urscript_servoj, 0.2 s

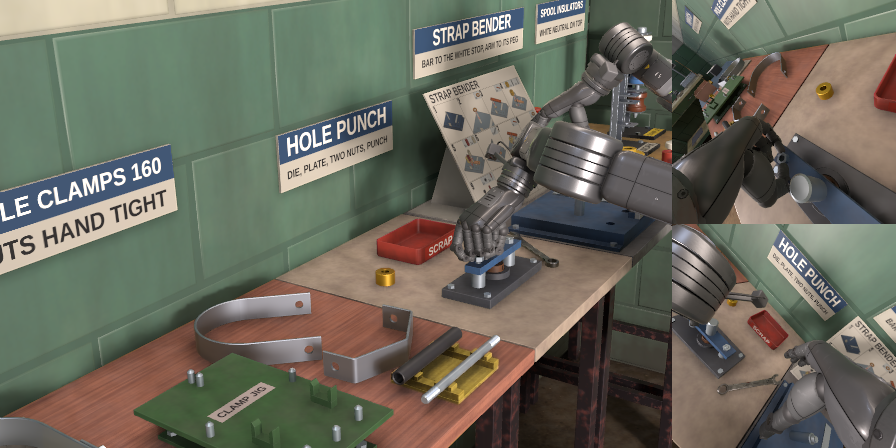R joints 115 58 -71 120 -98 97 -120, 452 -226 205, 0 0 -100, 100 0 0, 96, tips 15 -12 123, 21 106 124, 4 106 125, -13 107 122, -28 104 102. L joints 116 4 -106 82 78 -99 123, 550 7 61, 1 0 -100, -67 -74 0, 5, tips 13 -32 106, 18 -61 108, 7 -44 65, -10 -41 58, -22 -41 53. Torso joints 192. Base. Camera 247 1334 606, 37 -87 -33, -92 -38 -4
servoj([2.0092, 1.0086, -1.2360, 2.1026, -1.7166, 1.6902, -2.0874]) # right
rq_move(0) # right
set_thumb([0.015, -0.012, 0.123]) # right
set_index([0.021, 0.106, 0.124]) # right
set_middle([0.004, 0.106, 0.125]) # right
set_ring([-0.013, 0.107, 0.122]) # right
set_little([-0.028, 0.104, 0.102]) # right
servoj([2.0300, 0.0631, -1.8442, 1.4369, 1.3691, -1.7246, 2.1454]) # left
rq_move(241) # left
set_thumb([0.013, -0.032, 0.106]) # left
set_index([0.018, -0.061, 0.108]) # left
set_middle([0.007, -0.044, 0.065]) # left
set_ring([-0.010, -0.041, 0.058]) # left
set_little([-0.022, -0.041, 0.053]) # left
set_torso([0.192])
set_base([0.000, 0.000, 0.0000])

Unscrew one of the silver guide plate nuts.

servoj([2.0204, 1.0036, -1.2307, 2.1011, -1.7095, 1.6997, -2.0847]) # right
servoj([2.0610, 0.2241, -1.8413, 1.6472, 1.2437, -1.4678, 1.7757]) # left
rq_move(231) # left
set_thumb([0.014, -0.028, 0.107]) # left
set_index([0.018, -0.063, 0.108]) # left
set_torso([0.189])
